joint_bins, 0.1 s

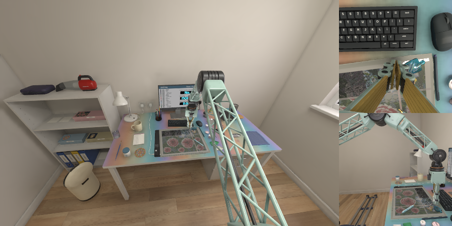R joints 7 66 67 0 46 8, 1008 -122 774, 0 0 -100, -26 -97 0, 1. Torso joints 156. Base. Camera 69 201 1605, 83 -9 -55, -10 -99 0

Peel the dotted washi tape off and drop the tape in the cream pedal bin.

128 122 137 128 125 128 0 128 128 128 128
